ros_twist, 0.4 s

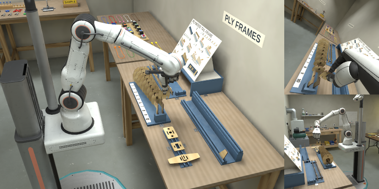R 547 41 213, 5 10 -99, 27 96 11, 0, tips 22 56 176, 24 75 178, 9 64 89, -14 61 80, -31 59 72. Base. Camera 101 -1164 1051, 21 80 -56, 97 -26 0

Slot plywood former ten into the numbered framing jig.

twist: {linear: {x: -0.054, y: 0.029, z: -0.024}, angular: {x: 0.00, y: 0.00, z: 0.40}}
gripper: {position: 0.000}
thumb: {thumb_x: 0.000, thumb_y: 0.000, thumb_z: 0.000}
index: {index_x: 0.000, index_y: 0.000, index_z: 0.000}
middle: {middle_x: 0.000, middle_y: 0.000, middle_z: 0.000}
ring: {ring_x: 0.000, ring_y: 0.000, ring_z: 0.000}
little: {little_x: 0.000, little_y: 0.000, little_z: 0.000}
cmd_vel: {linear: {x: 0.000, y: 0.000}, angular: {z: 0.000}}
